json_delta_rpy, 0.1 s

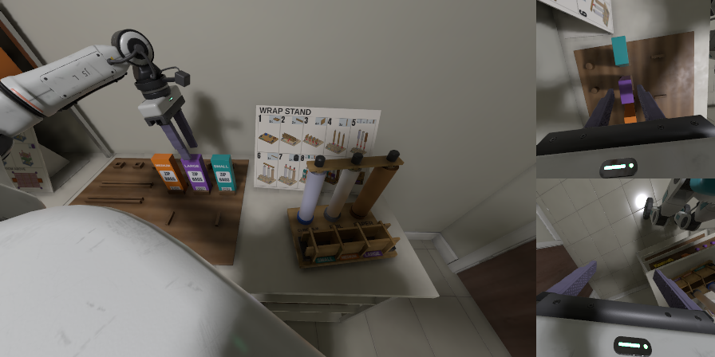R 340 -390 311, 0 0 -100, 0 100 0, 128. L 378 500 197, 8 -12 -99, -84 -54 0, 51. Base. Head 34 45. Camera 137 45 525, 59 39 -71, 56 -83 0

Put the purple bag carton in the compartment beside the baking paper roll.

{"left": {"position": {"x": -0.2, "y": 0.3, "z": -9.5}, "grip": 0.37}}
